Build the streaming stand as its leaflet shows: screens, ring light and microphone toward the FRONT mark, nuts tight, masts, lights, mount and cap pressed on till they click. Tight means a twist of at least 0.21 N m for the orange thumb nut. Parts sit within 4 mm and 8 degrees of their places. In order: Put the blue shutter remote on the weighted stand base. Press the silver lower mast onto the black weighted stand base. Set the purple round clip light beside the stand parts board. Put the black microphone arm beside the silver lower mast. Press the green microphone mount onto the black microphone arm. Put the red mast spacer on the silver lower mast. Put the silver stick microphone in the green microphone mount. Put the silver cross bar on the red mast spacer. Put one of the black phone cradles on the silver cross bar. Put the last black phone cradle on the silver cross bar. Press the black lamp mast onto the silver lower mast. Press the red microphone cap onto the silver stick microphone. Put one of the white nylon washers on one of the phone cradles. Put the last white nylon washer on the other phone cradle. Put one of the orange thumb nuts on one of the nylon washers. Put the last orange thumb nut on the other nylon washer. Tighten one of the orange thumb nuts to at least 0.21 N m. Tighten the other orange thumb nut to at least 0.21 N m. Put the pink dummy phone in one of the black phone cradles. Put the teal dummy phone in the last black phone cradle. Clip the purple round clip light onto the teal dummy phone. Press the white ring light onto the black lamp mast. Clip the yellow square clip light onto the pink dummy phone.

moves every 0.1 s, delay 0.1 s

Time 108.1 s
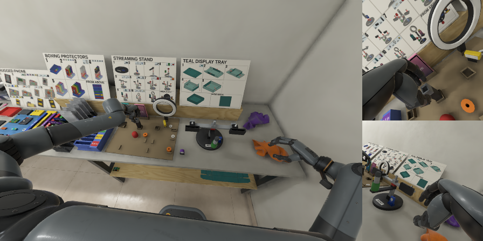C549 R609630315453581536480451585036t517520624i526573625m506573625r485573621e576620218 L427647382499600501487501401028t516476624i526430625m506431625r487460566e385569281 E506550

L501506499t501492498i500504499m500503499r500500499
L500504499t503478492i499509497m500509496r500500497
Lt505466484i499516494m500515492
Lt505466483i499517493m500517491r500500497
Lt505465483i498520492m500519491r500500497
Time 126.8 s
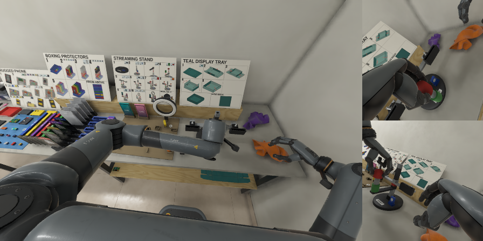C549 R609630315453581536480450585036t517520624i526573625m506573625r485573621e577620219 L547628332501600506443505418025t517475623i525434624m506433624r486457556e441587309 E506550

hold
hold
hold
hold
Lt503479494i499511497m500510496
L499501500t501494499i500503499m500503499
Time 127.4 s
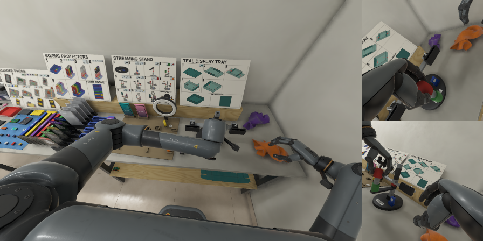C549 R609630315453581536480451585036t517520624i526573625m506573625r485573621e576620219 L547628332501600506443505418025t516475623i525433624m506432624r486457556e440586309 E506550

Lt500501500i500499500m500499500
L500500501t500501500i500499500m500499500
Lt500501500i500498500m500498500
L500499500t500501500i500498500m500498500
L500495500t500505500i501494500m500494500r500501502
